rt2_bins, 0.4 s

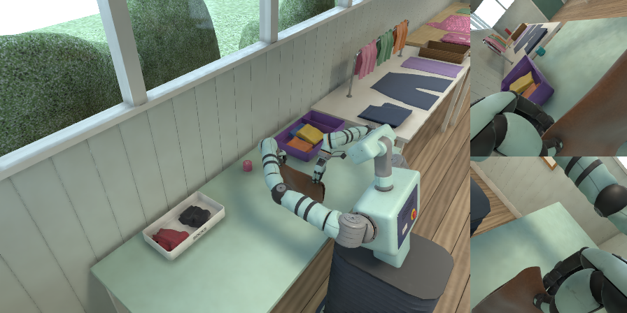R 392 -79 158, 1 6 -100, 1 100 6, 3, tips 14 35 103, 17 49 105, 3 51 105. L 606 -81 157, 0 -5 -100, 1 100 -5, 2, tips 13 -35 102, 18 -50 104, 3 -50 104. Base. Camera -154 1128 1267, 53 -60 -59, -77 -64 -5

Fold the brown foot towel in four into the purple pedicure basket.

0 126 121 130 128 128 128 255 128 128 128 128 128 128 128 128 128 126 121 130 128 128 129 255 128 128 128 128 128 128 128 128 128 128 128 128
